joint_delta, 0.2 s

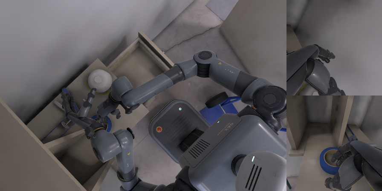R joints 52 12 -60 91 68 -59 19, 432 233 945, -42 20 -88, 44 90 -1, 40, tips 17 18 124, 26 75 125, 6 75 125, -13 40 66. L joints 8 31 -6 141 12 -78 124, 563 220 1186, 72 -64 -26, -56 -76 33, 96, tips 17 13 122, 29 -106 123, 6 -107 125, -18 -107 121. Torso joints 703. Camera 373 90 1920, 4 -4 -100, -69 -72 1

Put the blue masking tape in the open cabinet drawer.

R513456488446487521499500t500500500i500500500m500500500r500500499
